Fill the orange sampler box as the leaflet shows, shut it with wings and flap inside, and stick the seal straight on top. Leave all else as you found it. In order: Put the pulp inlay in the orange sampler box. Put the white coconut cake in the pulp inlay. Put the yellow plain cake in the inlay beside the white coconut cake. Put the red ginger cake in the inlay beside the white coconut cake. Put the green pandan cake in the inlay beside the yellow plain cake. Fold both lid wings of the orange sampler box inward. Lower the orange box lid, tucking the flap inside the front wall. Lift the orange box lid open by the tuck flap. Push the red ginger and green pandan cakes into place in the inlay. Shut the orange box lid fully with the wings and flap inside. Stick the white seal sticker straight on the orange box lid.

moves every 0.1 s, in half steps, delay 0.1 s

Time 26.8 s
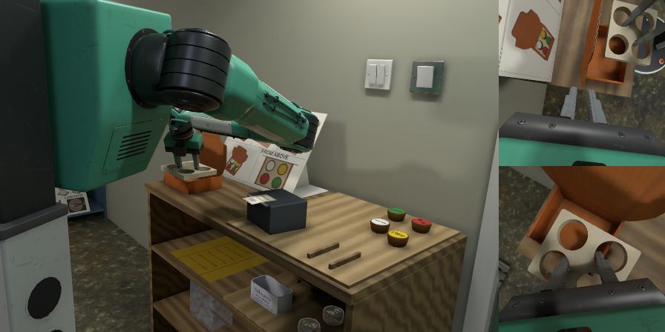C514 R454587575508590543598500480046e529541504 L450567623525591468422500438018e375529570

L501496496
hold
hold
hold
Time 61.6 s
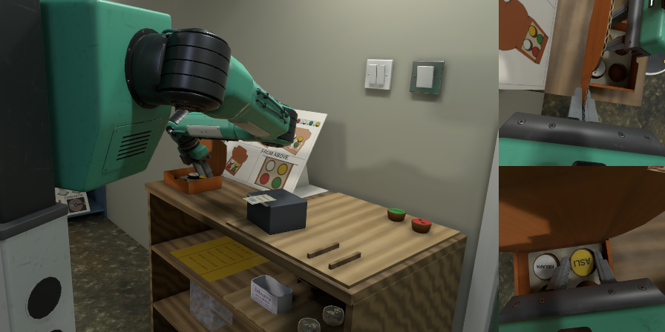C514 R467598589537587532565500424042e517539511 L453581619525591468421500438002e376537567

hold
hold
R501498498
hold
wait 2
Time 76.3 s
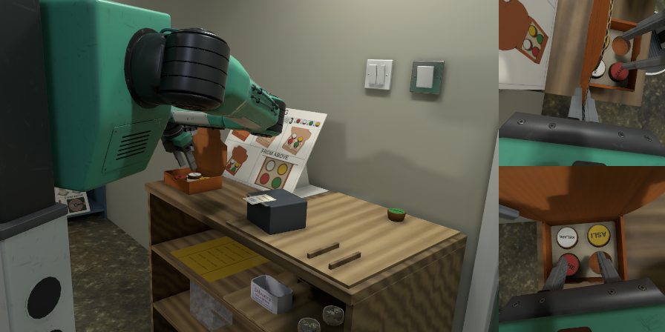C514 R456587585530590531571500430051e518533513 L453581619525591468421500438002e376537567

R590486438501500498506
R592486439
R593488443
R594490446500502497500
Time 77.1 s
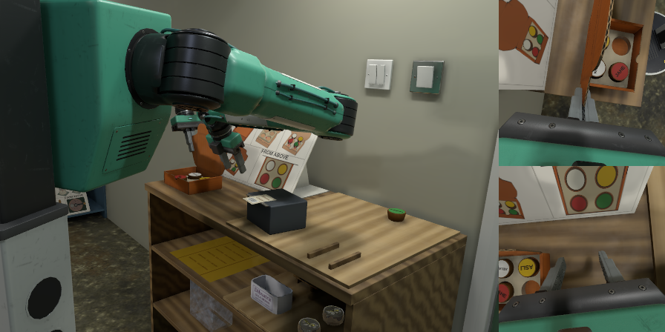C514 R497583561532589532571500429057e554529484 L453581619525591468421500438002e376537567

R600500460501502498500
R599502461
R599502464
R601502465501500498500
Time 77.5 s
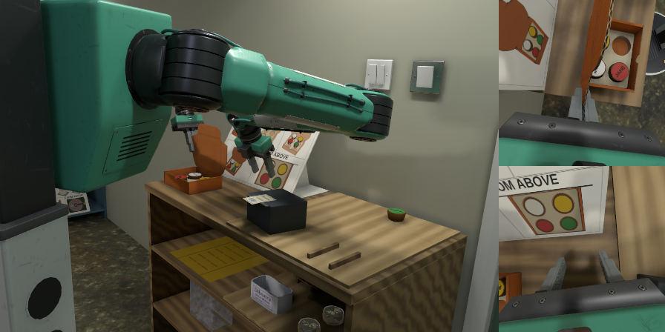C514 R519584552533588533570500429057e566526465 L453581619525591468421500438002e376537567

R602504467503500497500e532484419
R602504467e527482423
R600502467501502498500e521480429
R598502465501502498500
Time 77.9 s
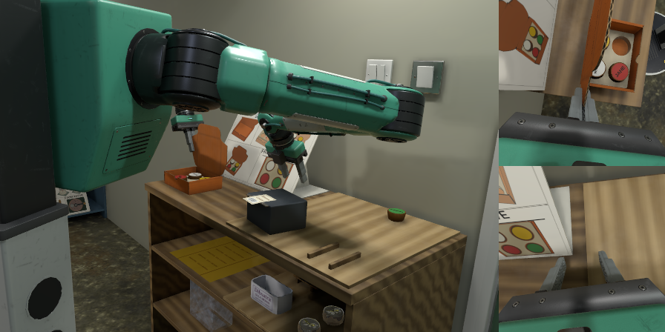C514 R539585546534588534570500429057e571523451 L453581619525591468421500438002e376537567

R599502464
R601502462501500498500
R599498461503502497500
R599496458
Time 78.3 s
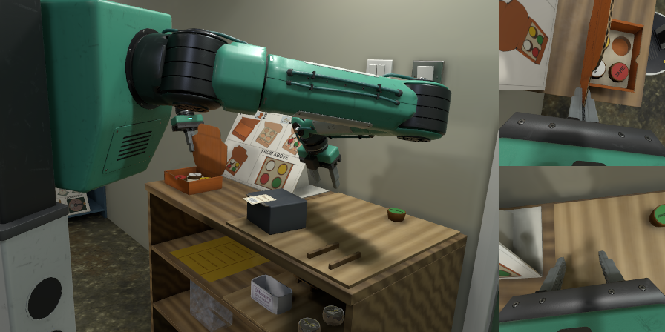C514 R561586538535587534570500428057e575519434 L453581619525591468421500438002e376537567

R595496457
R596496456501500498500
R594494454e499482452
R592494455501502498500e498480459
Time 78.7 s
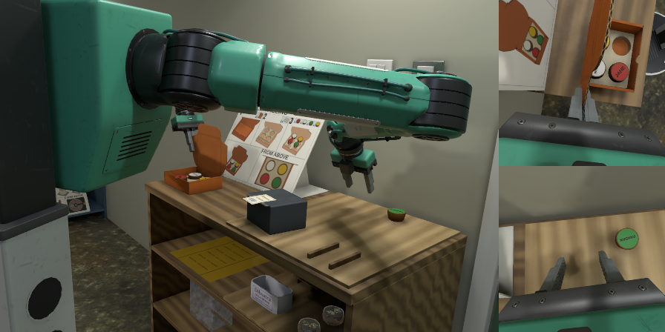C514 R586586527536587535569500428057e575515417 L453581619525591468421500438002e376537567

R583492458
R567494465500500497500
R545494475
R522496487501500498500
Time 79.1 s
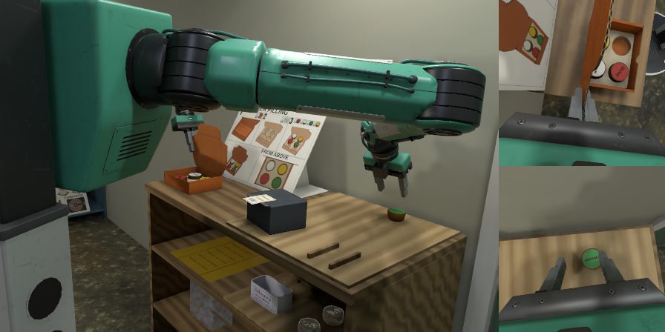C514 R603585519537586535569500428057e574512410 L453581619525591468421500438002e376537567

hold
R498496499
hold
hold
hold
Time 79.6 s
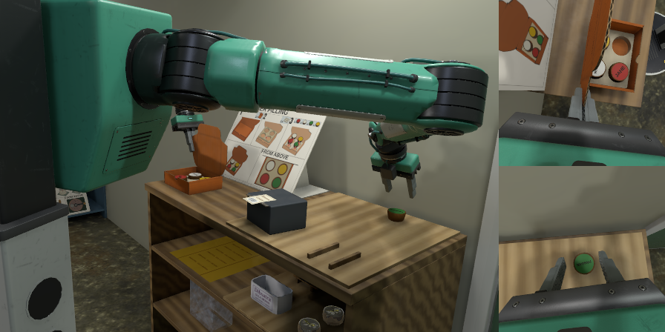C514 R605585518537586536569500428057e574512409 L453581619525591468421500438002e376537567

R496498499
R494496500
R494496500
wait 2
R497518497
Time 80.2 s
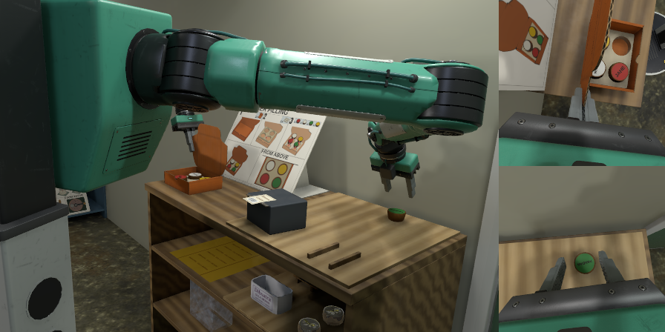C514 R604584519537586536569500428057e574512409 L453581619525591468421500438002e376537567

R495538496500502500500
R497546497
R496544499
R496538499
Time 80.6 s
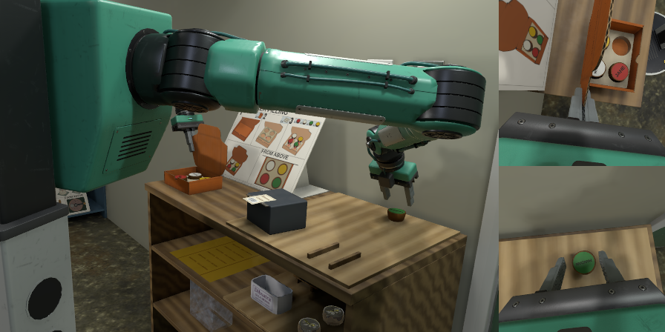C514 R604591518538586535568500427057e574514411 L453581619525591468421500438002e376537567

R497528497
R497512497
R497502497
hold
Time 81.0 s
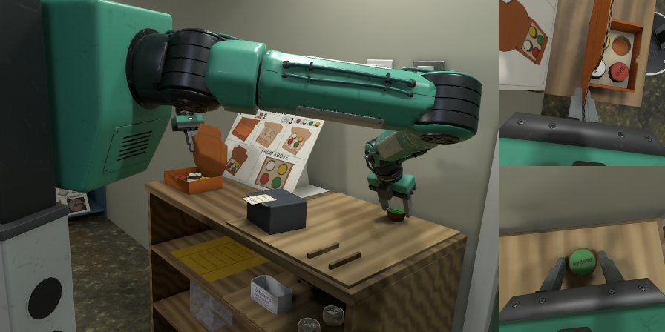C514 R604598518538586535568500427057e574516412 L453581619525591468421500438002e376537567

R498496499500500500497
R497496500500500500496
R497498500500500500497
hold
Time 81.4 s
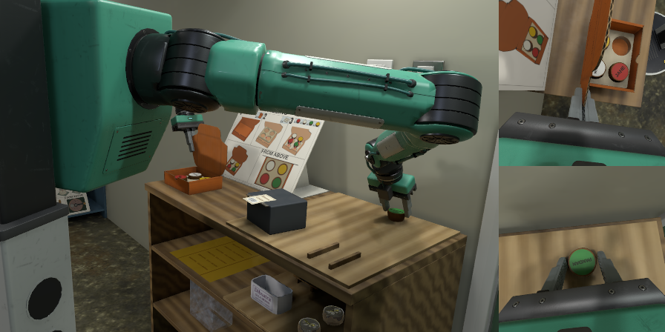C514 R604598518537586535568500427051e574516413 L453581619525591468421500438002e376537567

R498498499500500500497
hold
R498496499501500498497
hold
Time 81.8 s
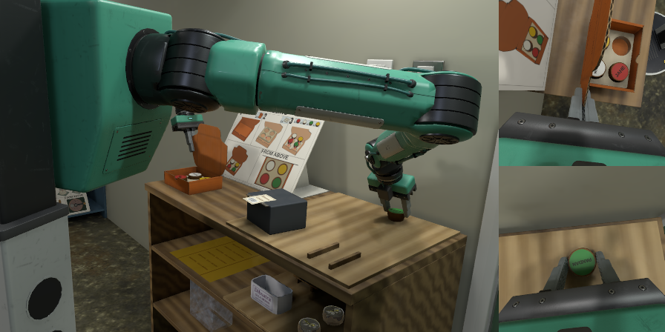C514 R604598518537586535568500427048e574516413 L453581619525591468421500438002e376537567

hold
R497496500498500499497
hold
R498496499500500500500
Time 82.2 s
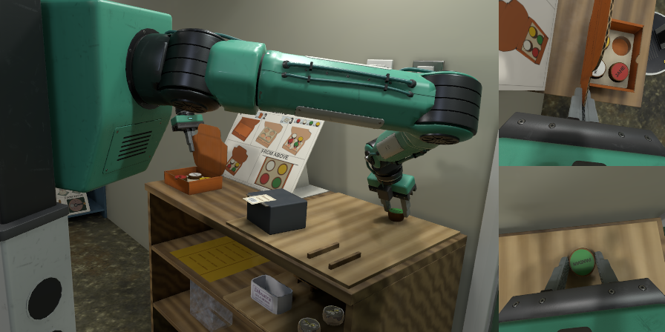C514 R604598518538586535568500427045e574516413 L453581619525591468421500438002e376537567

R498498499500500500497
hold
hold
hold
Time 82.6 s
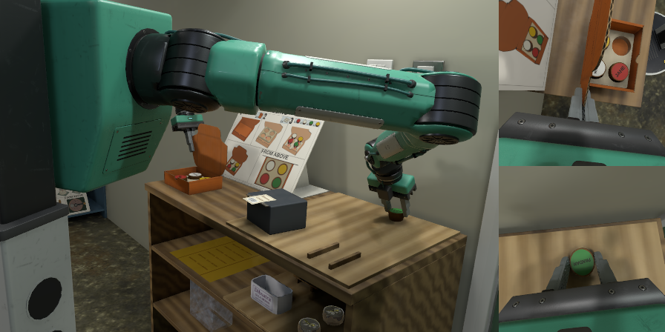C514 R604598518538586535568499427042e574516413 L453581619525591468421500438002e376537567

R496472499500500500497
R489448501500500500496
R460448510500500500509
R427462524
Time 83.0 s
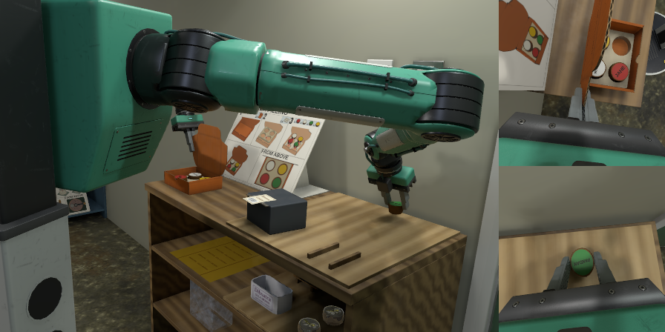C514 R600591519538586535568500427041e574514411 L453581619525591468421500438002e376537567

R409480533e504504535
R420492529e504504535
R457496516
R489498501500502500500
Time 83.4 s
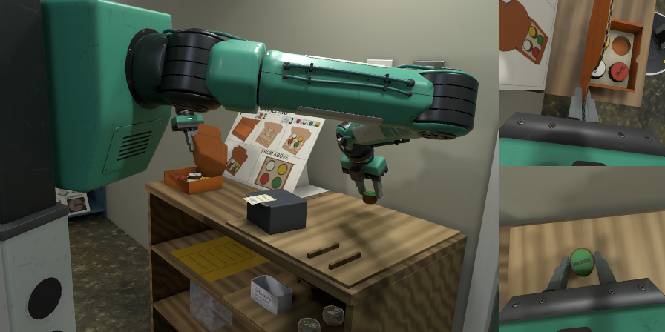C514 R586589525538586535568499427042e575515417 L453581619525591468421500438002e376537567

hold
R498496499
R496496499
R480498504
R458498512
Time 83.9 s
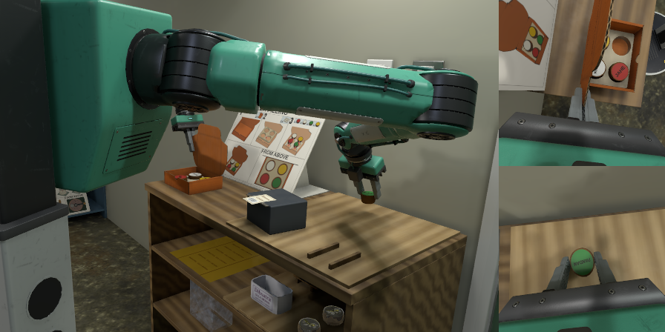C514 R586588525538586535568500426042e575515417 L453581619525591468421500438002e376537567

R434498522
R414500529
R402500535500502500500
R399498535e496520573
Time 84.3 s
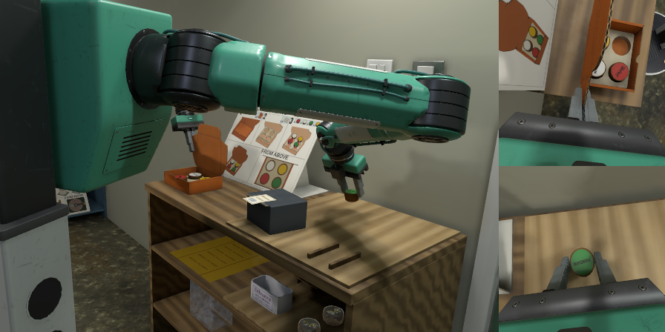C514 R573589530538586535568500426042e575518423 L453581619525591468421500438002e376537567

R401496536e493518576
R401494536e488520582
R401492536e484522584
R399490538e480524585
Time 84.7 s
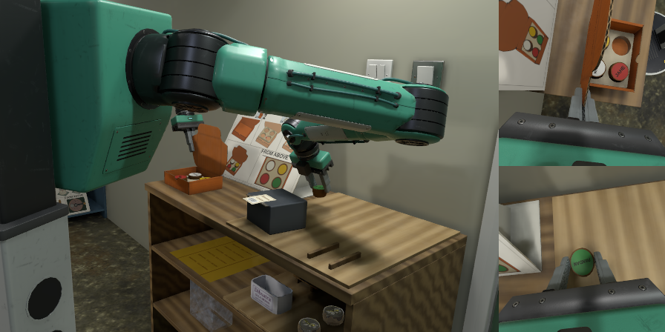C514 R549588539539586534567499426042e573523443 L453581619525591468421500438002e376537567

R402488537e474520589
R402488537e469518592
R404486539500502500500e463518592
R404486539e458516593
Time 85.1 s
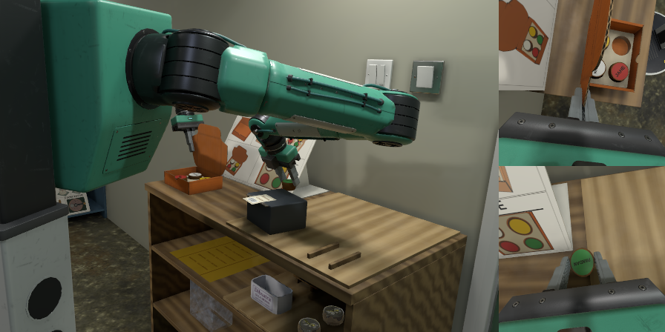C514 R530587546539586534567499426042e569526458 L453581619525591468421500438002e376537567

R402486540
R404486539
R402488537
R402490537
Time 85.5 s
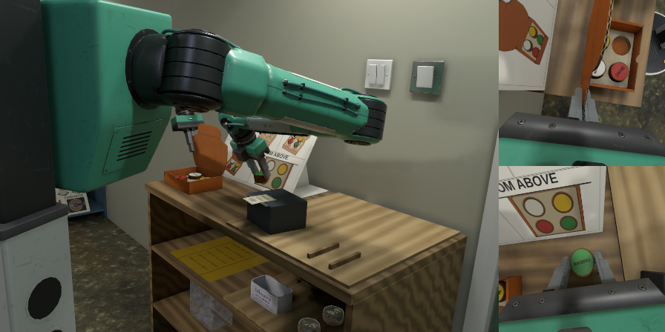C514 R507584557539586534566499425042e555531482 L453581619525591468421500438002e376537567

R402490537e431508581
R402492537e427506577
R401494536502500501500e423508571
R402498535e423488571
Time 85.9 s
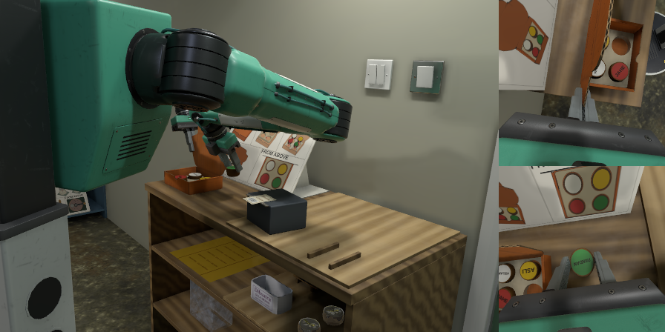C514 R485582565539586534566499425042e540532499 L453581619525591468421500438002e376537567

R402498535e420478569
R402500535e414492561
R410506534e416504549
R426512531502502501500
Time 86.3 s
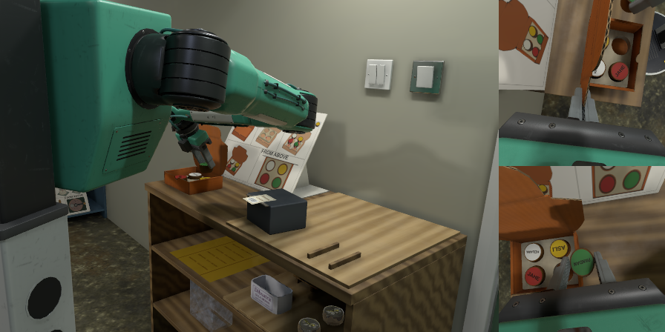C514 R464583574539586534566500425042e522530512 L453581619525591468421500438002e376537567

R453520528
R478528523
R495522515
R500508506
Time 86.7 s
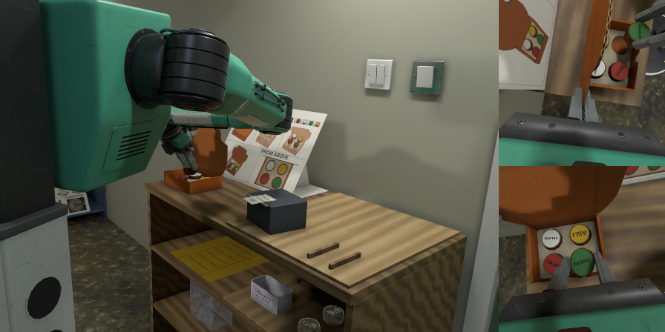C514 R455588580539586534565500424042e513533515 L453581619525591468421500438002e376537567

hold
hold
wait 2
R503498497
R504500495
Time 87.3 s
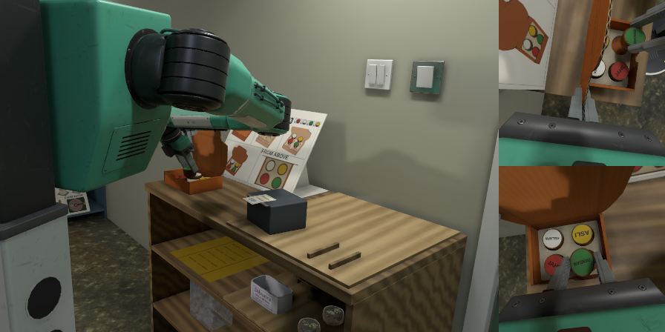C514 R455589580539586534566500424042e514533515 L453581619525591468421500438002e376537567

hold
hold
R503512497498498499500
R504526495
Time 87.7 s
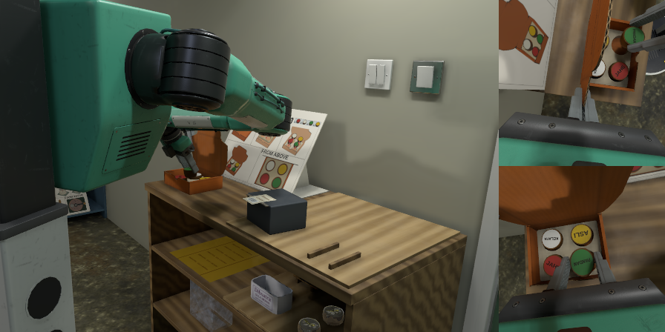C514 R455589580539586534566500425042e514533515 L453581619525591468421500438002e376537567

R503532497
R503528497
R501526498
R500522497
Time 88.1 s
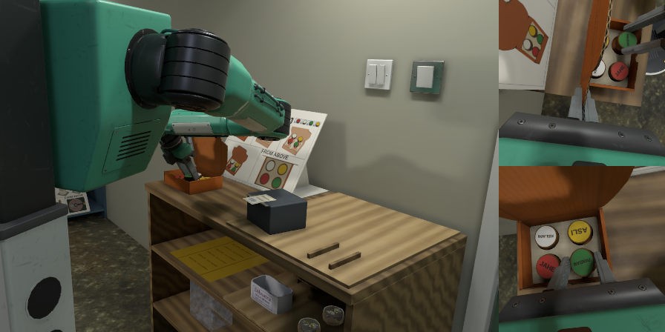C514 R456596580539586534566499425042e513537514 L453581619525591468421500438002e376537567

R500514497
R500502497500500500510
hold
hold
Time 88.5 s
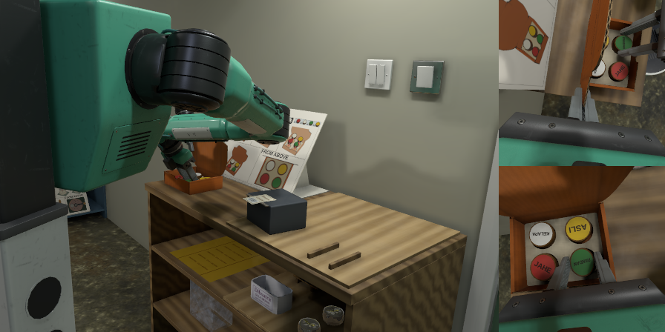C514 R456599580539586534566499425050e513538514 L453581619525591468421500438002e376537567

hold
R501498498
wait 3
R500474497
R499452502499500502500
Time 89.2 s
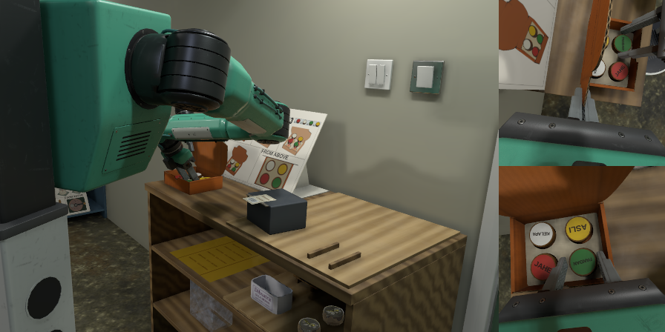C514 R456599580539586534566499425052e513538514 L453581619525591468421500438002e376537567

R496454520493502508500
R493472539487504515500
R492488543486504517500
R493496533491504513500
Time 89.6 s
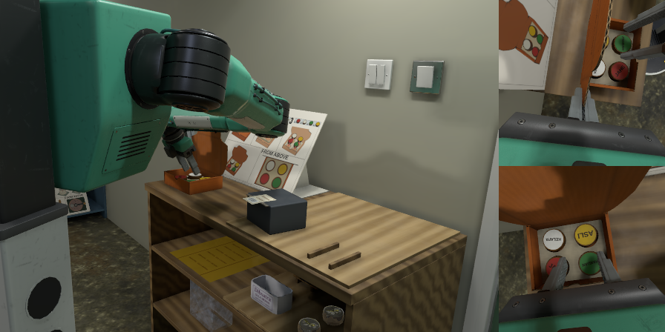C514 R455590586533590527565499424052e510533516 L453581619525591468421500438002e376537567

R496500517496502507500
R500498503
hold
R503498497500500500460
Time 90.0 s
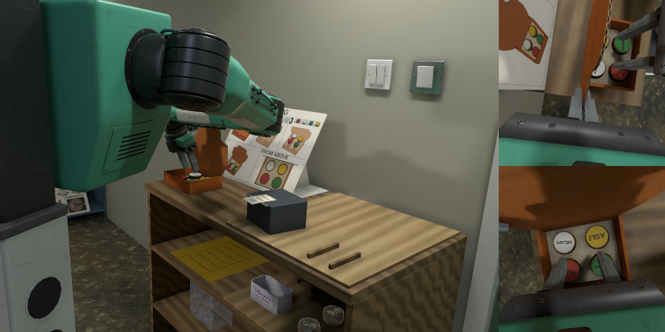C514 R454591590529593524564500423052e509534517 L453581619525591468421500438002e376537567

R501498498500500500460
R500498497500500500460
R500498497500500500471
hold
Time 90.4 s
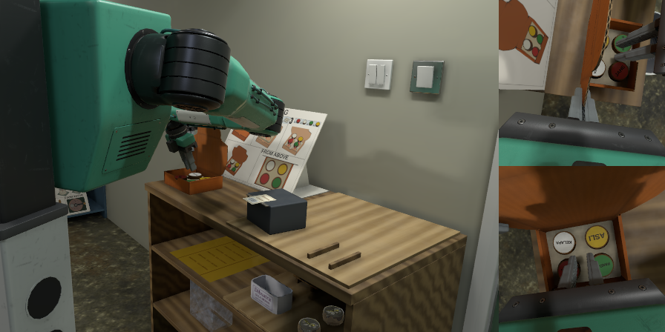C514 R454591590529593523564499423010e509533517 L453581619525591468421500438002e376537567

hold
R500500497
R500512497
R501526498
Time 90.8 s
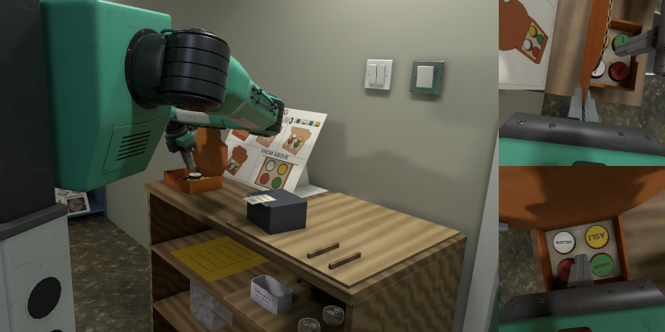C514 R454592589529593523564499423000e509534517 L453581619525591468421500438002e376537567

R501534498
R500532497
R501524496
R500516497
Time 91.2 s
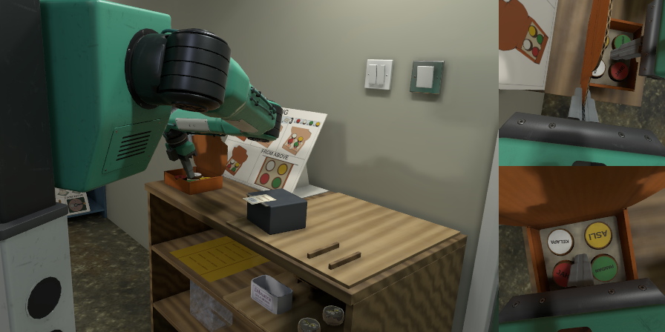C514 R454599589529593523564499423000e508537516 L453581619525591468421500438002e376537567

R501510498
R501506498
R500504497
R500500497
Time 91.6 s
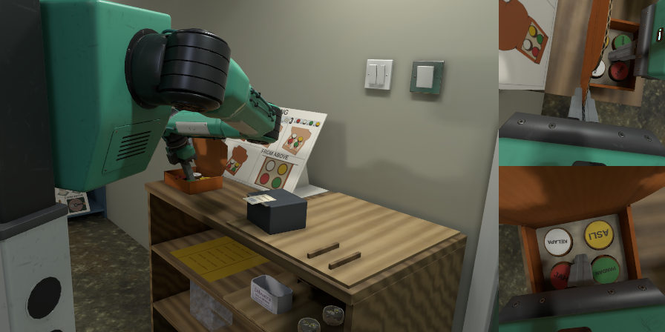C514 R454601590529593523564499423000e507538516 L453581619525591468421500438002e376537567

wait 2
R500500497500496500500
R501500496500494500500
R501500496500498500500
R501500496500504500500
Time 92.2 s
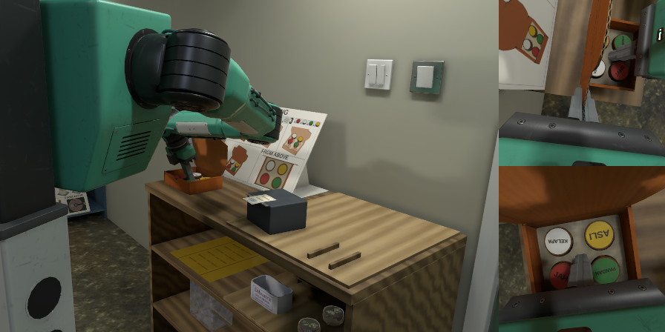C514 R454601589529593524566499425000e508538515 L453581619525591468421500438002e376537567

R500500497500506500500
hold
hold
hold
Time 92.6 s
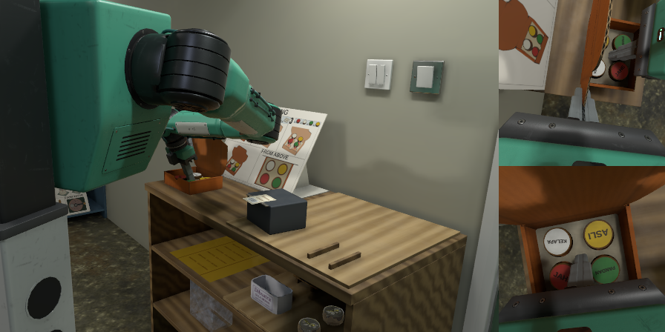C514 R454601589530593523563499423000e507538516 L453581619525591468421500438002e376537567

hold
R501500498500496500500
R503500500500492500500
R503500500502498501500
R504500498502506501500
hold
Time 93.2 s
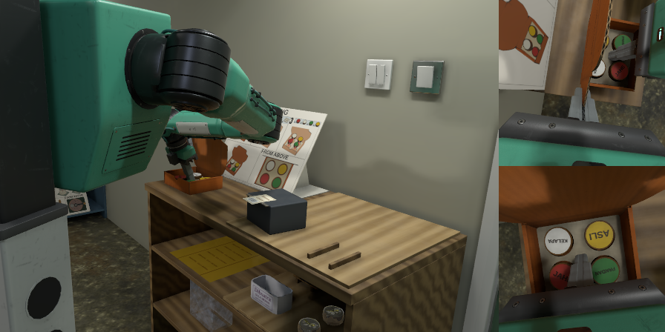C514 R454601589529593524565500424000e508538515 L453581619525591468421500438002e376537567

R501500498
hold
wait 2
R503500500500496500500
R503500500500494500500
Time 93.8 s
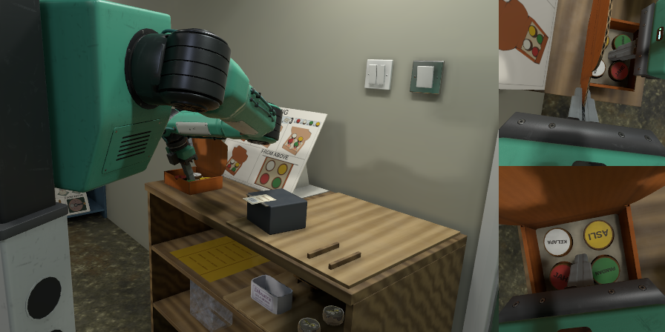C514 R454601590529593524565500424000e508538515 L453581619525591468421500438002e376537567

R503500500500498500500
R504500498500504500500
hold
R501500498
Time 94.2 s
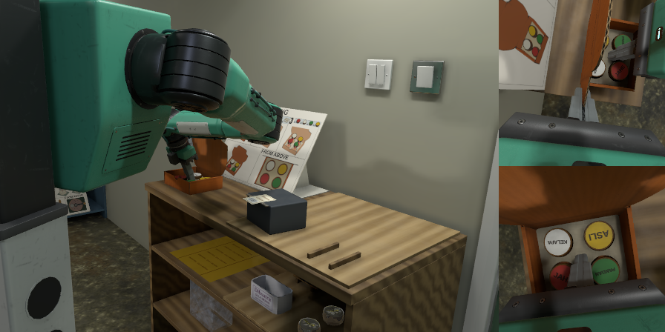C514 R454601590529593524564500423000e508538515 L453581619525591468421500438002e376537567

R501500498501502498500
hold
R501500498500500500500
hold
hold
